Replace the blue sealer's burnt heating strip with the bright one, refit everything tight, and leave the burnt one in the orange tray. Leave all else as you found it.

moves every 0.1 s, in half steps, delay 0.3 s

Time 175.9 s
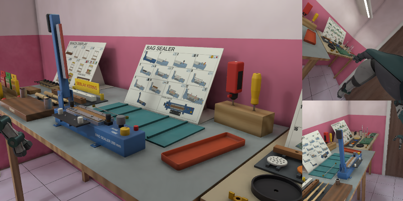C516 R442548334547588499587453488096t515488623i521606624m504606625e454452329

hold
B501500502
B502500509
B504500518
B507500528
B510500536
R501500502 B512500545
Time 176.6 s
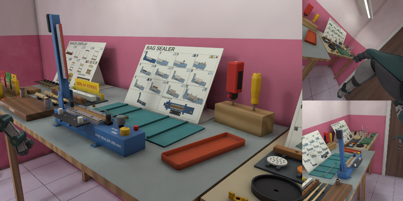C516 R442548335547588499587453489096t515488623i521606624m504606625e454452329

B514501553
B515501560
B517501566
B519501571
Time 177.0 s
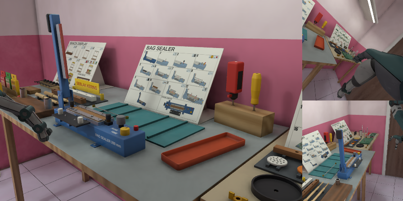C516 R445548347547588505588453498096t515488623i521606624m504606625e457452341

B520501577
B521502581
R498500501 B522502584
B523502586
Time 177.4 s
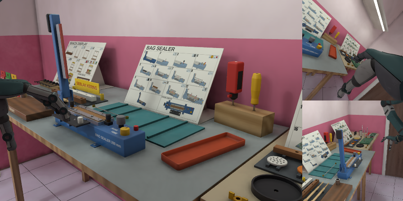C516 R446548367545588514587453515096t515488623i521606624m504606625e459452362

B523502587
B523502587
B522502586
B522502585
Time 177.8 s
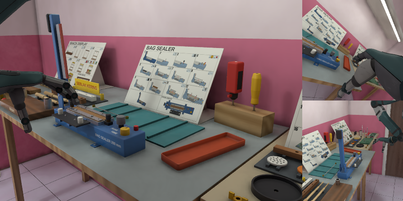C516 R442548392541588524581453536096t515488623i521606624m504606625e456452390

B521502582
B520502577
B519502573
B518502567
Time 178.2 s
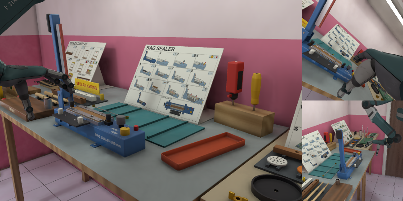C516 R430548419533588534568453556096t515488623i521606624m504606625e442452424

B516501561
B514501553
B512501546
B510501538
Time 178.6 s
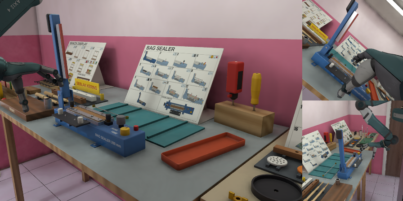C516 R419548433526588540557453568096t515488623i521606624m504606625e431452439

R500500500 B508501529
B505501521
B503501512
R502500499
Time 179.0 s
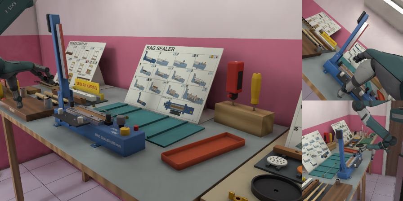C516 R409548443521588542548453574096t515488623i521606624m504606625e420452451

hold
hold
hold
B500500500
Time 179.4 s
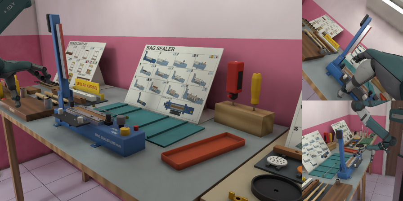C516 R407548445520588543546453575096t515488623i521606624m504606625e417452454

hold
Ri501500500m501500500
Ri502500500m502500500
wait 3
Ri501500500
hold
R502500499t500505501i501493501m500494500
R513500499496504502500t500511501i500485501m500488500
R528502498493510503500t500513501i500486501m500488500
R543502497487514506500t500513500i500489500m500488500
R552502498486518507500t500512500i500489500m500488500
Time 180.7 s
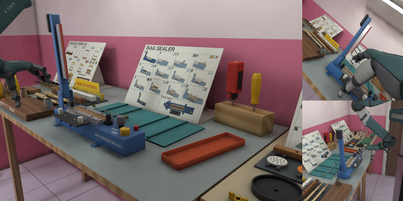C516 R408548445520588543546453575096t515491624i524601625m506603625e418451453

R558502497485518509500t500513500i500489500m501488500
R561502498485518509500t500513500i500489500m501488500
R562502495485518509500t500511500i500488500m500488500
R564502494483518510500t500510500i500488500m500488500
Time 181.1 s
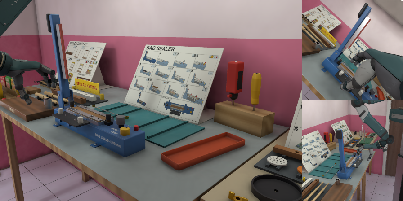C516 R415549444520592535554460574068t515505624i524587626m506590625e424445451

R565502494484516512500t500509500i500494500m500488500
R566502495484516512500t500508500i500495500m500495500
R568504494484516514500t500503500i500497500m500496500
R571504495484516514500t500503500
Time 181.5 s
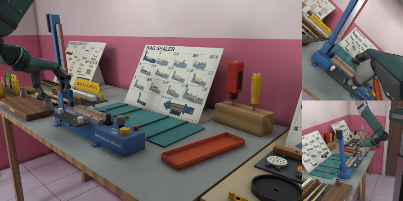C516 R427550443517596522566472570040t515518624i524572626m506575625e434433444

R570502494484514514500t500507499i499495499m500494499
R568502494486512513500t500501500i500499500m500499500
R559502494488510512500t500501500
R547502496492508511500t500498500i500502500
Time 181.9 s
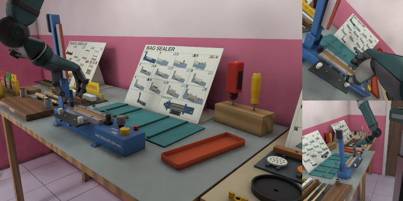C516 R440551442509599510575487564027t515525625i524567626m507568625e440420436

R527500496494504507500t500499500
Ri500501500
hold
hold
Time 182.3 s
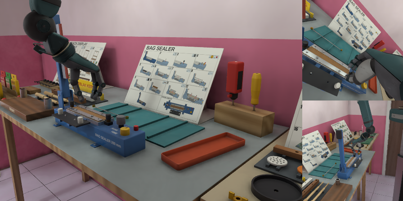C516 R452552440501600501581499559024t515527624i524566626m507566625e444413430

R514510496500502500500
R528520494500506500500
R542530491500508500500
R549532490500510500500
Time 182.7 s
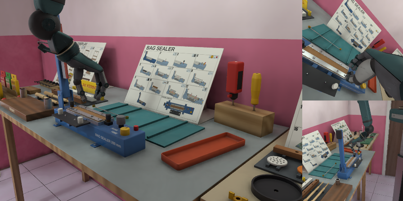C516 R454552440500600500581500558025t515527624i524567626m507567625e445412429

R544532490500508500500
R536526492501506497500
R522526494501504497500
R508526498
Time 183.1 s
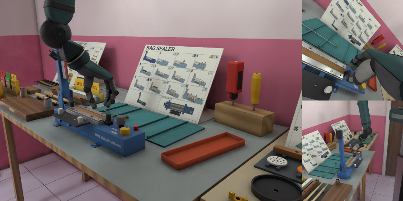C516 R462558439500600500585500553025t515527624i524567626m507567625e448417426

R502524499
R500520500500500500500
R500514500
R500510500
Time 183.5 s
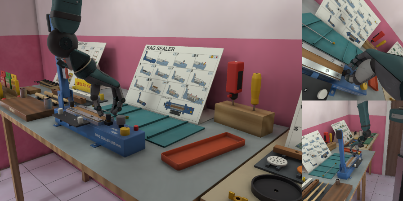C516 R466563438500600500586499551025t515527624i524567626m507567625e450422424

hold
hold
hold
Rt500505500i500495500m500495500
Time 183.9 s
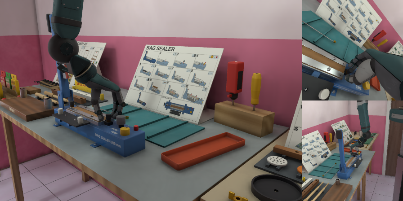C516 R466566438500600500586500551025t515527624i524567626m507567625e450426424

hold
Ri500494500m500495500
Rt500504500i500494500m500494500
Rt500504500i500494500m500495500
Ri500494500m500494500
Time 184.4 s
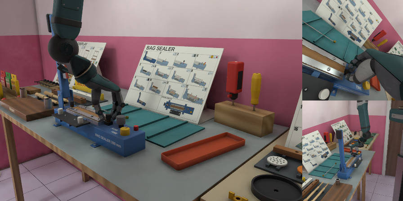C516 R466566438500600500586499551017t515531624i524563626m507562625e450426424

Rt500504500i500500499m500494499
Rt500504499i499496499m500497499
Rt501513496i498492497m499494497
Rt501516494i498489497m499493496
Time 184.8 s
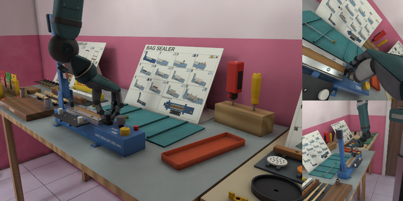C516 R466566438501600500586499551009t515534624i524559626m507557626e450426424

Ri498490496m499493496
Rt501515494i498489496m500492496
Rt501515495
hold
hold
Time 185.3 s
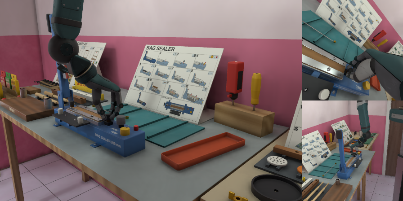C516 R466566438500600500586499551006t515536624i524558626m506556625e450426424

R497496499
R497492499
R498490501t501516494i497489496m499492496
R498490501t502519493i497488496m499491496
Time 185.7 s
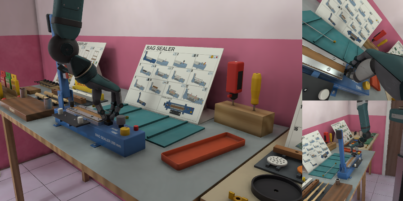C516 R466566438500600500586499551006t515536624i525558626m507556625e450426424

R498494501t502515495i498489497m499492497
R500494500
R499494498m499492496
R499494498i497490496
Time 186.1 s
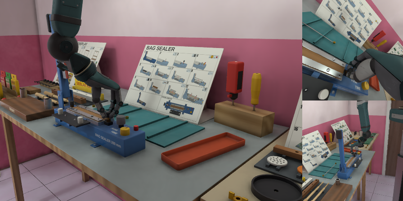C516 R466565438501600500586499551005t515536624i524558626m507556625e450424424

hold
hold
hold
R501494502t502513496i497491497m500494498
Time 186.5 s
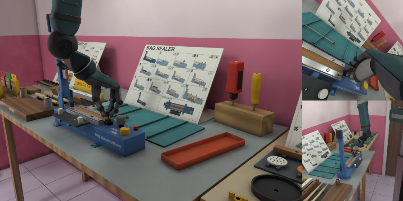C516 R465564438500600500586500551005t515536624i525556626m506555625e450423424

R500490500t502511496i498492497m500495498
R500486500t502510497i498493497m500496498
R501484502t502509497
R509482515500498500500m500497498
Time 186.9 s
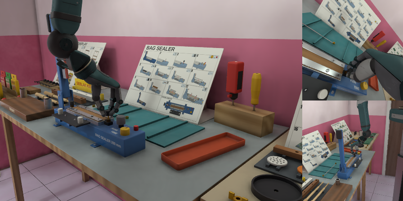C516 R466563438500600500586499551006t515536624i524557626m506556626e450422424

R519486531500496500500t502508498i498494498
R534498553500492500500m500497499
R543510573500490500500m500497499
R543528582500490500500i499494498
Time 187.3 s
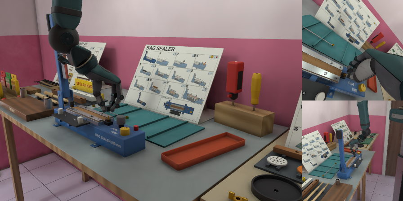C516 R467560440501600500585499552006t515535624i524557626m506556625e449420424

R538546581500490500500t502510497
R531564571500492500500t502511497i499493498
R525572557500494500500t502512496m500496498
R515568537i498492497
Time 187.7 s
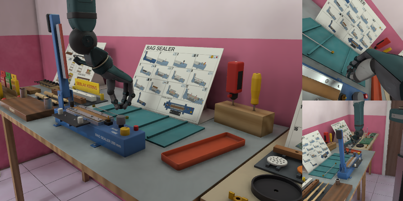C516 R476565456500600500581500558007t515535624i524557626m506556625e446425430

R509558518502498499500
R503540505t501510497
R501524502
R500512500
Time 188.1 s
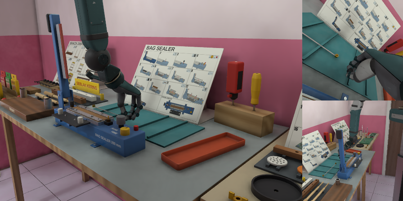C516 R480577464499600500579501561006t515535624i524557626m506556625e445437432

R500508500
hold
hold
hold
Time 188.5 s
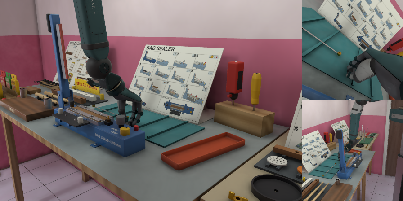C516 R480582465500600500579500561006t515535624i524557626m506556625e444444432

Rt501505498i499496499m500498499
Rt501500500i500499500m500499500
Rt500498500i500502500m500502500
Rt500496500i500504500m500505500
Rt500491500i501511500m500511500
Ri499510499m500511500
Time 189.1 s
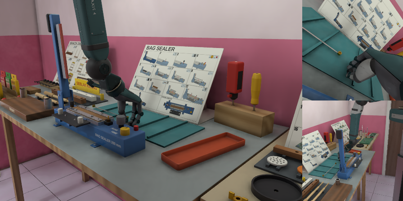C516 R480582465500600500579500561007t515534624i524557626m506556625e444444432

Rt500496500i499506499m500507500
Rm500502500
Rt500501500i500499500
hold
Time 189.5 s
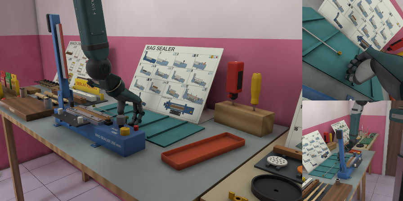C516 R480582465500600500579500561024t515527624i525566626m506565625e444444432

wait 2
R499476498
R497450499
R496426495500500500500
R488414493
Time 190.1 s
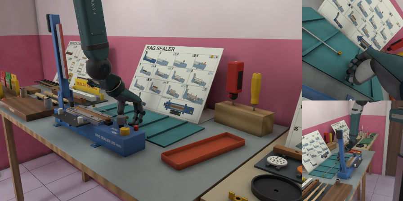C516 R480582465500600500579500561025t515526624i524567625m506567625e444444432

R468418497502500504500
R443432505504500505500
R420460513508500507500
R406482520509500509500
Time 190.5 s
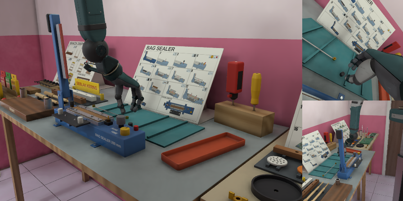C516 R477565464500600501579499561025t515526624i524567625m506567625e444426433

R398496524510500511500
R399498525510500511500
R399496525510498511500
R397496526510496511500
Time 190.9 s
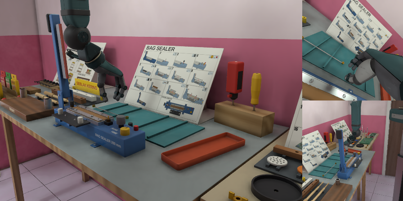C516 R462559467495600506579500561025t515526624i524567625m506567625e440419437

R398500528507494510500
R405504529506490508500
R421510529504488505500
R439514526502488504500
